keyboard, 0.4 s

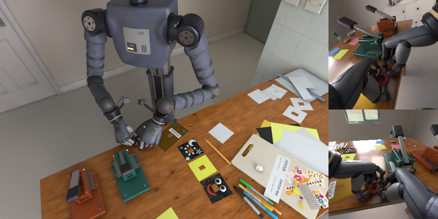R -164 751 476, 59 81 1, 1 0 -100, 0, tips 16 38 125, 16 57 126, 6 44 67, -10 40 60, -21 40 54. L -136 770 477, -28 95 13, 37 -2 93, 22, tips 16 -22 106, 17 -72 107, 7 -45 63, -10 -42 56, -22 -41 51. Camera 766, -4 75 66, 100 6 0

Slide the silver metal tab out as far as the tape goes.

R> a29 r2 s1 middle 0 0 -2 ring 0 1 -1 little 0 1 -2 L> x15
